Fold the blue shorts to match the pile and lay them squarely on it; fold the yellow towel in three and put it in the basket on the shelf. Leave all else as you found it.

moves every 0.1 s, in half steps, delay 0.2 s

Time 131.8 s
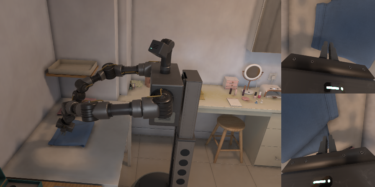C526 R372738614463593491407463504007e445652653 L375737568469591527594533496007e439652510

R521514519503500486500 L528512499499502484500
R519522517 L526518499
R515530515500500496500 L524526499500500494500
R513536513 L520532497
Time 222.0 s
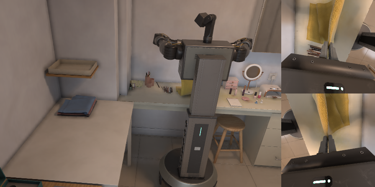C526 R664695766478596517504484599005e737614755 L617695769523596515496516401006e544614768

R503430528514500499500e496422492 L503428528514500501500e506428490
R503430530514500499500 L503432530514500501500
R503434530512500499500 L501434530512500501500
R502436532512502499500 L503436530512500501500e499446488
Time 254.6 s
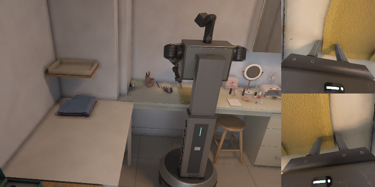C526 R665756807475597496504505600047e698651761 L616756810531595494496495400047e582658757

R498506500 L502504498
R498506500 L502504498
R498506500 L502506500
R498508500 L502506500
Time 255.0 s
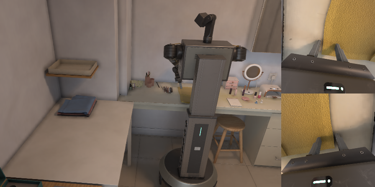C526 R665757807475597496504505600047e697651761 L617756810531595494496495400047e583659756

hold
hold
L502504500
hold
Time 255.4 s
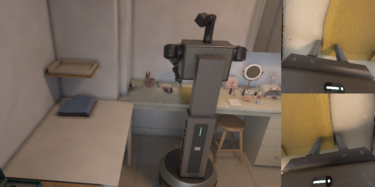C526 R665757807476597496504505600047e696652761 L617757810531595494496495400047e584659756

hold
R498508500500500500497 L502504500500500500497
hold
R498506500500500500497
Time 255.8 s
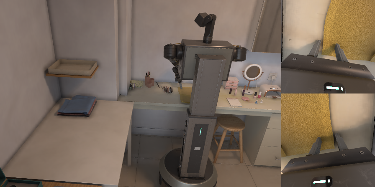C526 R665757807476597496504505600045e696652761 L617757810531595494496495400047e584659756

L502504502500500500497
R498506500500500500497
L500504502500500498497
R498506500500500500497
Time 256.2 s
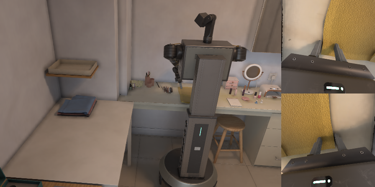C526 R665757807476597496504505600040e696652761 L617757810531595493496494400041e584660756

L500506502500500500497
R498508502500500502497
L500506502502500500497
R500506502502500500497
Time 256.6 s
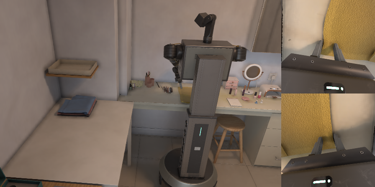C526 R665757807476597495504506600034e695652761 L617757810531595493496494400036e584660755

L500506502500500500497
R500508502500502500497
L500506502500500500497
R500508502500500500497
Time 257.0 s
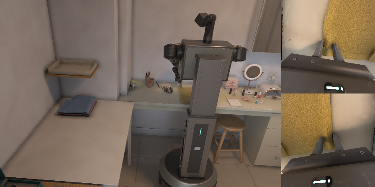C526 R665757807476597495504506600029e696652761 L617757810531595493496494400030e584660755

L500508504502500500497
R500508502502500500497
L500506502502500500497
R500508502502500500497
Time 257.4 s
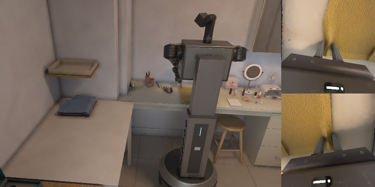C526 R665757807476597495504506600024e695652761 L617757810531595493496494400025e584660755

L500506504500498500497
R500508502500500500497
L500508502500500500497
R500508502500500500497
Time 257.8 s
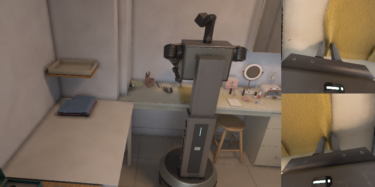C526 R665757807475597496504506600019e696652761 L617756810531595493497494400020e584660755

L500508502502500500497
R500508504502500500497 L500506502
L500506502500500502497
R500508504500500500497
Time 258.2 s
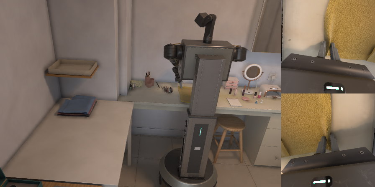C526 R665757807475597495504506600014e696652761 L617756810531595494496495400015e584660756

R500508502 L500508502500500500497
R500508502500500500497
L498506502500500500497
hold
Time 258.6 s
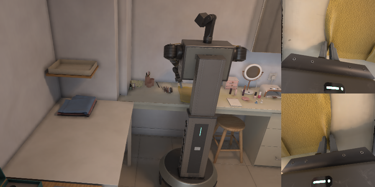C526 R665757807475597495504506600008e695652761 L617756810531595493496494400009e584660755

hold
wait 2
L500508502
hold
L498506502
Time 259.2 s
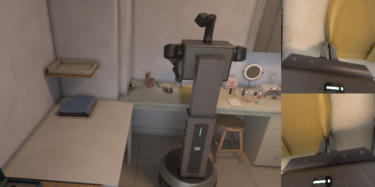C526 R665757807475597495504506600008e695652761 L617756810531595493496494400006e585660755

hold
hold
hold
L500508502
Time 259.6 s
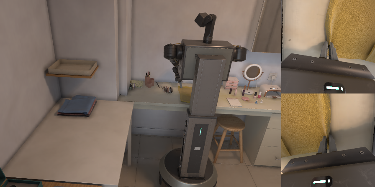C526 R665757807475597495504506600008e695652761 L617756810531595493496494400006e584660755

hold
hold
L498506502
hold
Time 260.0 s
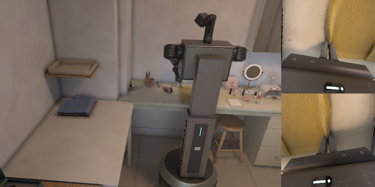C526 R665757807475597495504506600008e695652761 L617756810531595493496494400006e585660755

L500508502
hold
hold
L498506502
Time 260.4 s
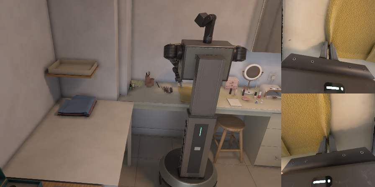C526 R665757807475597495504506600008e695652761 L617756810531595493496494400006e585660755

hold
L500508502502500500508
hold
hold
